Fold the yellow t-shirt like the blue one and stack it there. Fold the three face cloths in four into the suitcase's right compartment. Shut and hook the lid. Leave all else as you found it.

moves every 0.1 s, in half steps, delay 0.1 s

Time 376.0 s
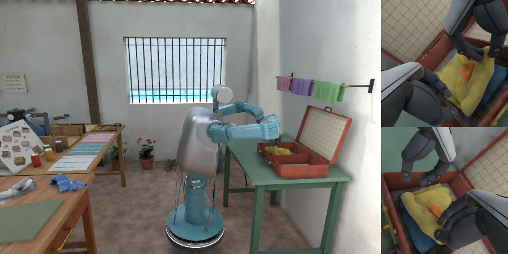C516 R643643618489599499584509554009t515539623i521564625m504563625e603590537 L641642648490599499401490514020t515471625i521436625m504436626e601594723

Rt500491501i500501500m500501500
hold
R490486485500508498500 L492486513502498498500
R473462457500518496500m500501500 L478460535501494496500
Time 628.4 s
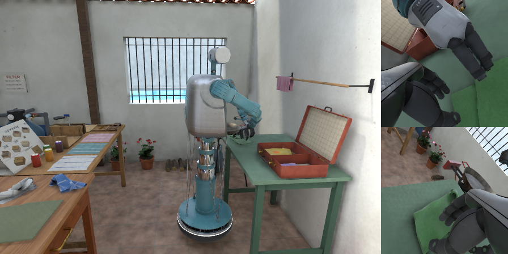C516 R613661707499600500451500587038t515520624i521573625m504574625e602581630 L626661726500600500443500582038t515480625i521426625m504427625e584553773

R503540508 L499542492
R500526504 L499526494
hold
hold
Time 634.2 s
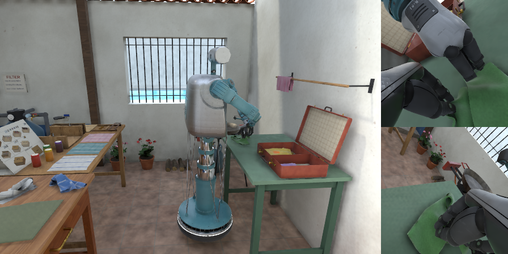C516 R612658709500600500450500587000t514543623i522552626m503550625e600585629 L625658725500600500443500582000t515463626i520448626m502450627e584552775

R502500484 L502502484 B500507500
R502500480 L502500480 B500509500
R503500477m500499500 L503498477 B500511500
R503500477e513496474 L503500477 B500512500
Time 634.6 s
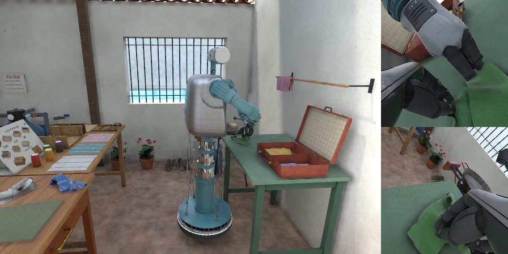C516 R612658709500600500450500587000t515543623i522552626m504550625e602585628 L625658725500600500443500582000t515463626i520448626m502450627e584553777

R503502473e515496472 L503500475 B500513500
R502500469 L503500471 B500514500
R502500469 L504500469 B500515500
R504500469 L504500467 B500515500
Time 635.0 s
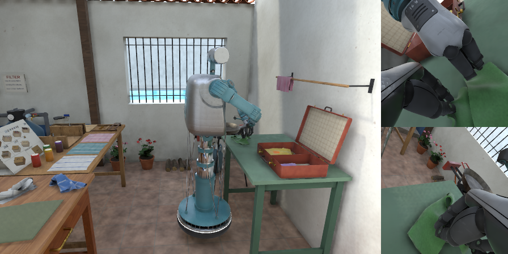C516 R612658709500600500450500587000t515543623i522552626m504549625e604585628 L625658725500600500443500582000t515463626i520448626m502450627e585555781

R504500467 L504500467 B500516500
R504500465 L504500467 B500516500
R504500467 L504500465 B500516500
R504500467 L502500468 B500516500
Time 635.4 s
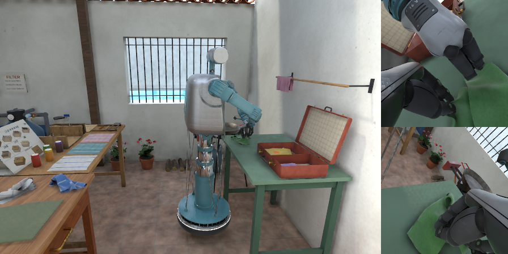C516 R612658709501600500450500587000t515543623i522552626m504549625e605585627 L625659725500600500443500582000t515463626i520448626m502450627e586557786

R504500467 L502500468 B500516500
R502502469 L504500469 B500515500
R502502469 L505500471 B500514500
R503500471 L505498471 B500513500
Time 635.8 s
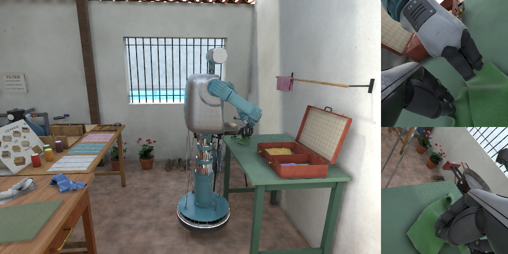C516 R612658709500600500450500587000t515543623i522552626m504549625e605585627 L625659725500600500443500582000t515463626i520448626m502450627e587560790

R503500473 L503500473 B500512500
R503500477 L501500478 B500511500
R504500479e504494483 L502500482 B500510500
R502500484e504492485 L502500482 B500508500
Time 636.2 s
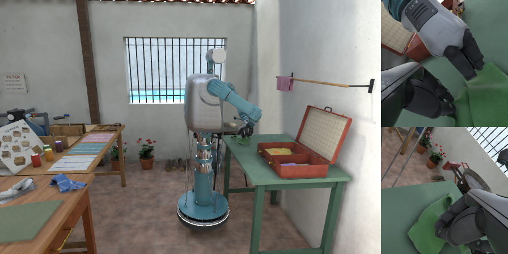C516 R612658709500600500450500587000t515543623i522552626m504549625e605585627 L625659725500600500443500582000t515463626i520448626m502450627e588562793

R500500486 L502500486 B500507501
R501500488 L501500490 B500505501
R501500494 L501500494 B500503500
R502500498i499497499
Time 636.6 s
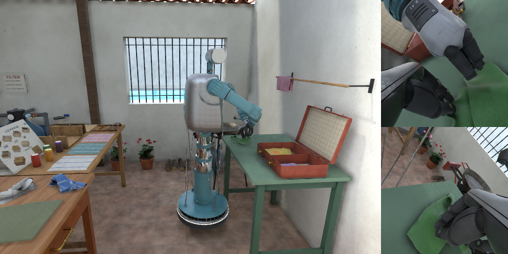C516 R612658709500600500450500587000t515543623i522552626m504549625e605584627 L625658725500600500442500582000t515463626i520448626m502450627e589563794

hold
hold
hold
R502502502 L502502504500498500500
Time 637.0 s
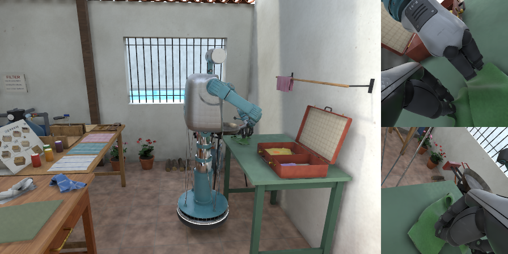C516 R613658709500600500450500587000t514543623i522552626m504549625e605584627 L625659725500600500442500582000t515463626i520448626m502450627e589563794

R504504503500502500500t500499500i500502500m500503500 L507504505500496500500
R504506503500504500500t500488501i501512501m500515502 L509504505500494500500
R506506503500504500500t500480501i501518501m500520502 L509504505500494500500
R506506503t500478500i500518500m500519500 L509504507500494500500
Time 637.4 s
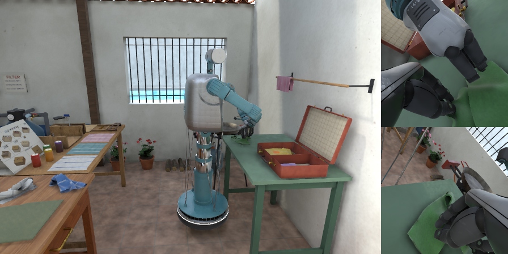C516 R613659710500600500452500588007t514536624i522558626m504558626e605585628 L627659726500600500440500580000t515463626i520448626m502450627e589564794

R504504503500502500500t500486500i499513500m500512499 L509504507500494500500
R504504503500504500500i499507499 L507504507500494500500
R504506503500504500500 L507504507500494500500
R506506503 L509504507500494500500
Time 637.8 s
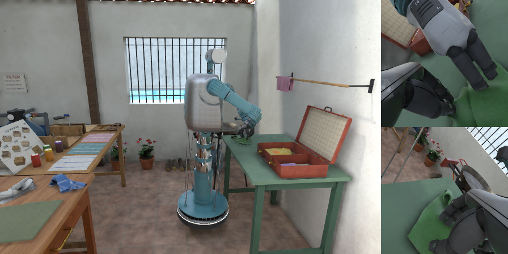C516 R615660710500600500454500589040t514519624i522574626m504574626e604585629 L628660727500600500437500577000t515463626i520448626m502450627e588565795

R506506503500502500500t501501500i499500500 L509506505500494500500
R506504503500504500500i500499500 L509506505502494500500
R504504503 L507504505502494500500
R504504503500502500500 L507504505500494500500
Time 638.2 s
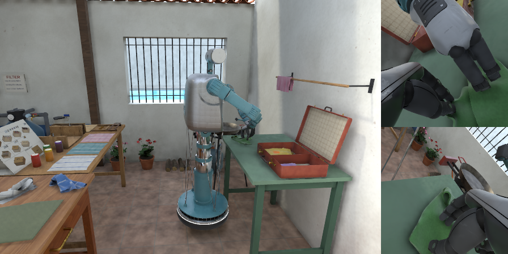C516 R616661711500600500456500590040t515519624i521574625m504574626e604586630 L630661728500600500433500575000t514463626i520448626m502450627e587566795

R504506503500504500500 L507504507500494500500
R506506503 L509504507500494500500
R506506503500502500500 L509504505500494500500
L504504503
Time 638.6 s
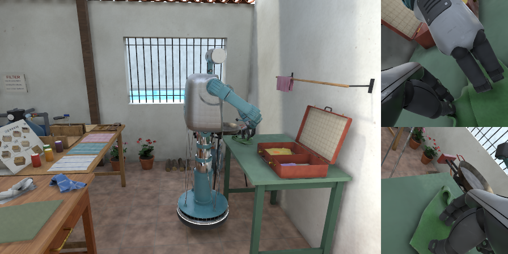C516 R617662712500600500457500590040t515519624i521574625m504574626e604587631 L632662730500600500430500572000t514463626i520448626m502450627e587567795

hold
hold
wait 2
Le483520508
Le473534513
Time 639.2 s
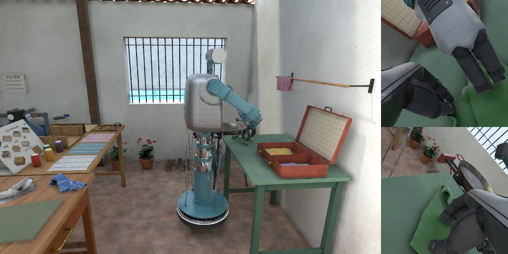C516 R617662712500600500457500590040t515519624i521574625m504574626e603587632 L632662730500600500430500571000t514463626i520448626m502450627e587568795

Le469536514
Le471536510
Le469538508
L500500500e468540504
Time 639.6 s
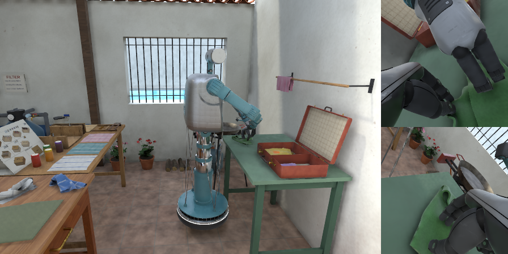C516 R617662712500600500457500590040t515519624i521574625m504574626e603587632 L632662730500600500430500571000t514463626i520448626m502450627e581575797

Le466542502
Le466542498
Le465542496
Le467542492
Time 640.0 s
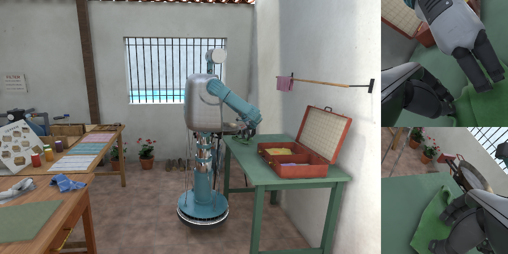C516 R617662712500600500457500590040t515519624i521574625m504574626e603587632 L632662730500600500430500571000t514463626i520448626m502450627e574584798

Le466544488
L500500500498502502500e472536487
R502500502502500498500 L500500502493508509500e497510492
R504500501503500496500 L504500503488514516500
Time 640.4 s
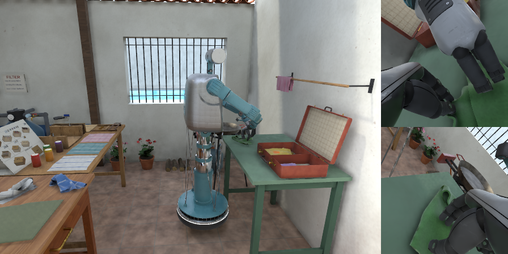C516 R617662712500600500457500590040t515519624i521574625m504574626e603587632 L632662730499600500430499571000t514463626i520448626m502450627e567592796

R506500501503498494500 L507500505484518520500
R506500501503498494500 L506500503485518522500
R506500501503498496500 L504500503484518520500
R504500500501498496500 L504498501484518520500
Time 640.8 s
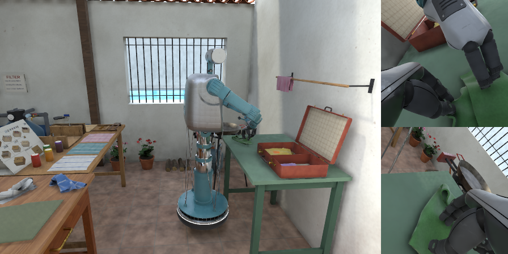C516 R618662712504600502457500590040t515519624i521574625m504574626e603587631 L632662730485598491439498579000t515463626i520448626m502450626e572590794

R504500500501498496500 L504500501484518520500
R506500501503498494500 L506500501484518520500
R506500501503500494500 L506500501485518522500
R506500501503500496500 L502500502486516520500
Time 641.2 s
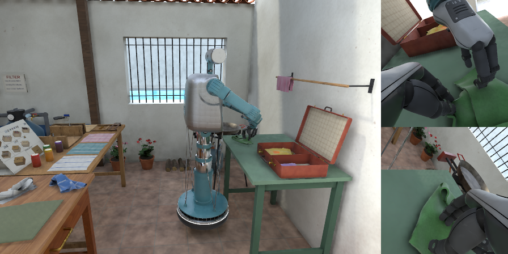C516 R620662713507600504455500589040t515519624i521574625m504574626e603587631 L633662731469594483450499587000t515463626i520448626m502450626e578591786

R506502503 L502498500493510511500
R509504505 L500500500
R509502507
R509502505
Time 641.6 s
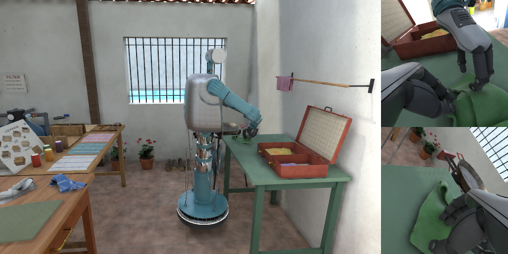C516 R621663713509599505455500589040t515519624i521574625m504574626e603587631 L633662730459589480457500590000t515463626i520448626m502450626e583591779

R509504505
R511504505
R511504505
R511502505
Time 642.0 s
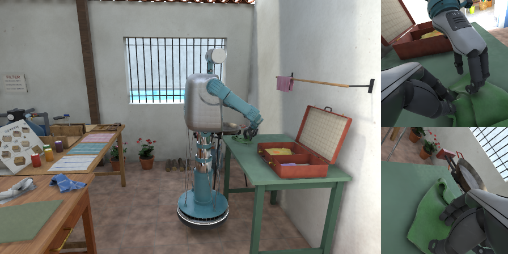C516 R623663714509599505455499589040t515519624i521574625m504574626e603588633 L633662730459589481457500590000t515463626i520448626m502450626e583591779

R511502507
R511504507
R508506503
R504508501
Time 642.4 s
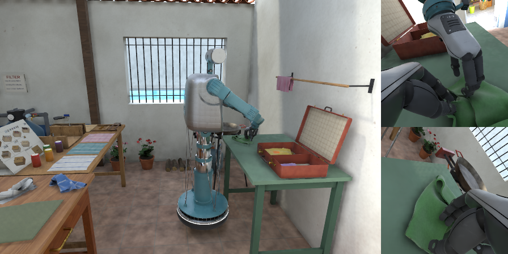C516 R625664715509599505455499589040t515519624i521574625m504574626e602588636 L633662731459589481457500590000t515463626i520448626m502450626e583591779

R500510500
R500512500
R500512500
R500512500
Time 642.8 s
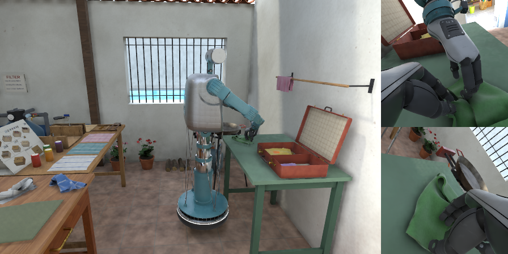C516 R626666715509599505455500589040t515519624i521574625m504574626e602589638 L633662731459589481457500590000t515463626i520448626m502450626e583591779

R500510500
hold
hold
hold
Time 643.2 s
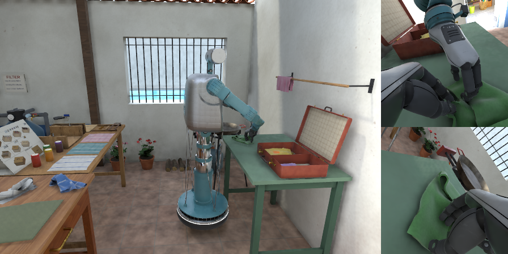C516 R626668716509599505455499589040t515519624i521574625m504574626e601590639 L633662731459589481457500590000t515463626i520448626m502450626e583591779

R502500502498496500500
R505500505498490500500
R505498509500486498500
R505500509500490498500m500501499
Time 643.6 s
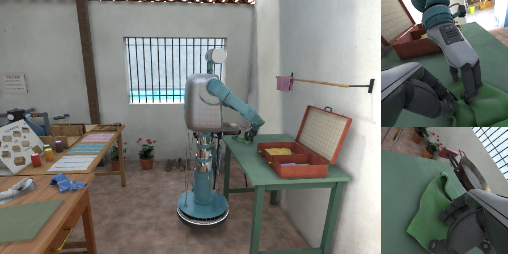C516 R627668716509599505451500587040t515519624i521574625m504574626e601589641 L633662731459589481457500590000t515463626i520448626m502450626e583591779

R503502508
R503504506
hold
hold
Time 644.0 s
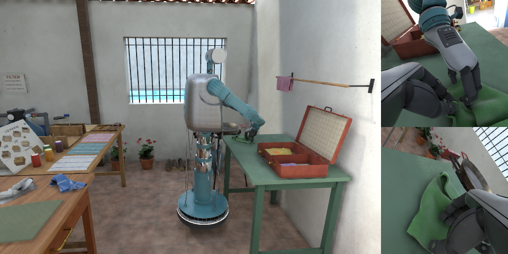C516 R627668718510599505448500586040t515519624i521574625m504574624e600589645 L633662731459589481457500590000t515463626i520448626m502450626e583591779

R498500502i500499500m500501501
Rt500502500i500498500
R498500502t500509499i499494499m500498500
Rt500501500i500499500m500500501
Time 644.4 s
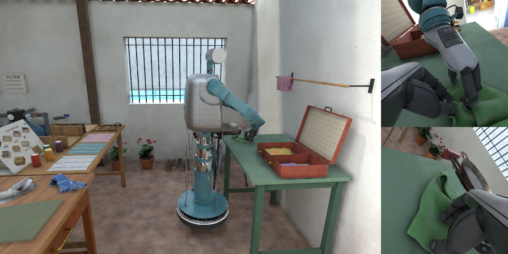C516 R627668718510599505449500586038t515520624i521573625m504574625e600589645 L633662731459589481457500590000t515463626i520448626m502450626e583591779

Rt500507499i500495499m500497500
Rt500497500i500502500m500499500
Rt500497501
R500504500t500496501i500503501
hold
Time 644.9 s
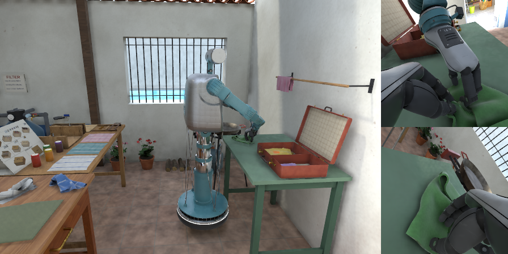C516 R627668718510599505448500586034t515522624i521571625m504572625e600589645 L633662731459589481457500590000t515463626i520448626m502450626e583591779

R500506502
hold
Rm500501501
R500504500i500501500
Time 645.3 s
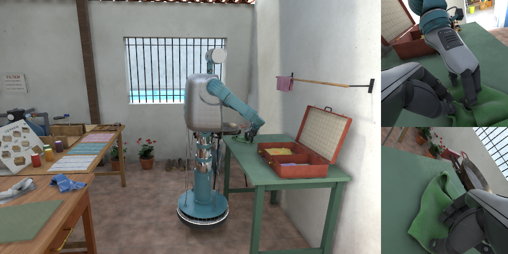C516 R627669718509599505449500586035t515521624i521572626m504572625e600590646 L633662731459589481457500590000t515463626i520448626m502450626e583591779

hold
Rm500501500
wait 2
R498504500t500506500i500495500m500495500
R498504502
R497506504t500505500i500495500m500495500
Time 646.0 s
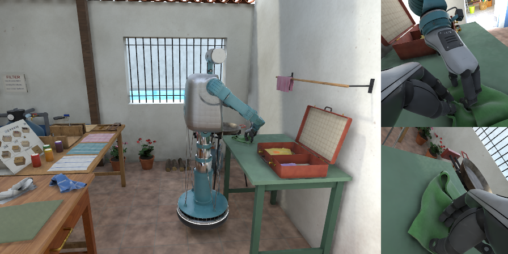C516 R627669718509599506449500586033t515523624i521571625m504571625e599590647 L633662731459589481457500590000t515463626i520448626m502450626e583591779

R497506504t500505500i500495500m500495500
Rt500504500i500495500m500495500
R498506502t500505500i500495500m500496500
R498506502t500505500i500495500m500495500
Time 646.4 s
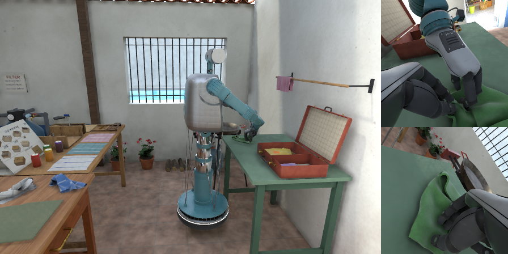C516 R626669720509599506448500586019t515529625i521564625m504563625e599590648 L633662731459589481457500590000t515463626i520448626m502450626e583591779

R496506502t500505500i500495500m500496500
R498506502t500506500i500494500m500496501
Rt500507499i500494499m500496500
Rt501507499i500493499m500495500
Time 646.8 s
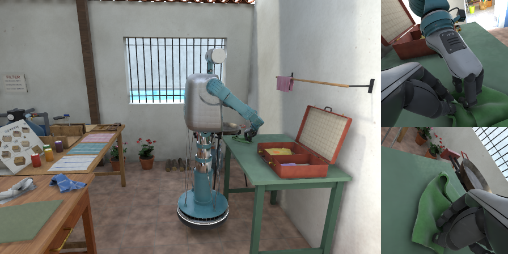C516 R626669721509599506448500586011t514533625i521559626m504558625e599590648 L633662730459589481457500590000t515463626i520448626m502450626e583591779

Rt501507500i500493500m500495500
Rt501506500i500499500m500495500
Rt501502499i500500499m500494499
Rm500493499
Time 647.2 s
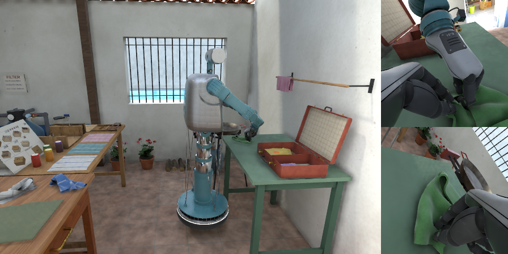C516 R626669721510599506448500586003t514536626i521555627m504554626e599590649 L633662730459589481457500590000t515463626i520448626m502450626e583591779

Rt502510497i500491497m500497498
Rt503522494i499483495m501495497
Rt504531488i497477491m501492495
Rt504533486i496477490m501490494
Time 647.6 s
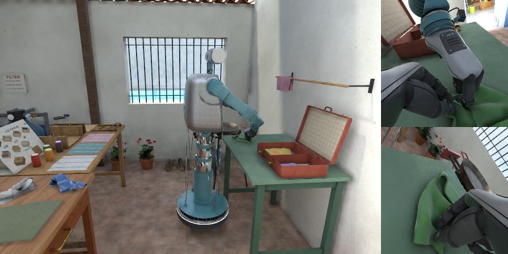C516 R626669721510599506448500586001t514536625i522553626m504552626e599590649 L633662730459589481457500590000t515463626i520448626m502450626e583591779

R500500500500500500500
R500500496t504533485m500489494
R497502492498500500500
R497498490
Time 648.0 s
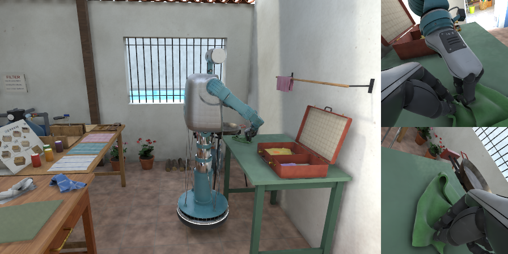C516 R626669721510599506449500586000t514536626i523550626m505552626e599590648 L633662730459589481457500590000t515463626i520448626m502450626e583591779

R497492490
R497486488
R494480487
R494476485
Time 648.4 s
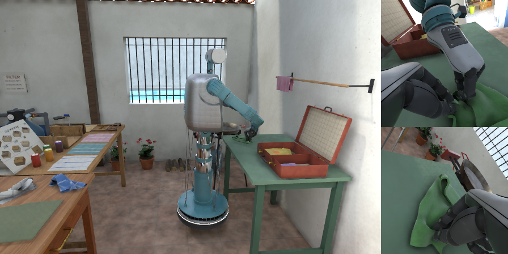C516 R625667719509599505448501586000t513537625i522549625m504551625e600589644 L633662731459589481457500590000t515463626i520448626m502450626e583591779

R494474483
R494474483
R494474483
R497482488
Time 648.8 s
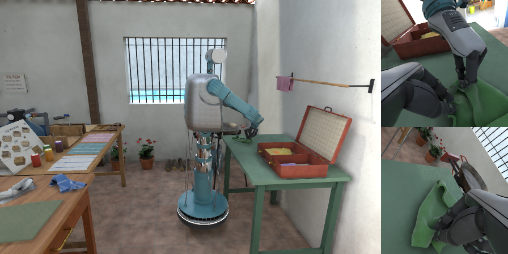C516 R624662715510599505449501586000t513537625i522549625m504551625e603588636 L633662731459589481457500590000t515463626i520448626m502450626e583591779

hold
hold
hold
hold
R500496500 L500498502502500498500
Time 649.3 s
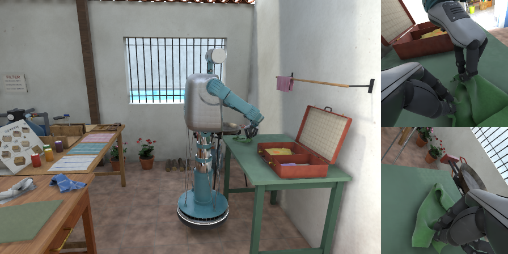C516 R623660714509599505449501586000t513537625i522549625m504551625e603587634 L633662731459589481457500590000t515463626i520448626m502450626e583591779

R503484494500510504500 L500482504507498489500
R506470485499520506500 L497466504511494478500
R507464479497524506500 L494456503515492474500
R507462479497524506500e513474462 L494456503515490472500
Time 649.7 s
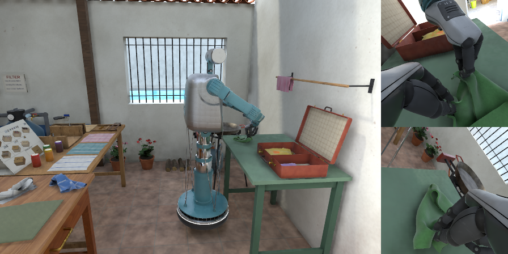C516 R624657712507600504455500589000t513537625i522549625m504551625e604586630 L633658731467593484455499589000t515463626i520448626m502450626e579590786

R508462481499524508500e514474464 L497456504515490472500
R508462481499524508500 L495456505515492472500
R507464479497524508500 L496456502515492474500
R510462481499526506500 L496456502513490476500
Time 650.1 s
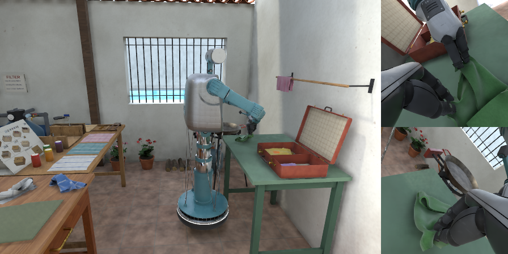C516 R625649708503600502471499596000t513537625i522548625m504551625e607580622 L633650733488599494449499586000t515463626i520448626m502450626e573584799

R512464484500530504500 L500460502508486483500
R514466486502534502500t506533486 L502464504501480492500
R514466486504534500500 L505464505498476496500
R514464486504534500500 L507464505498476496500
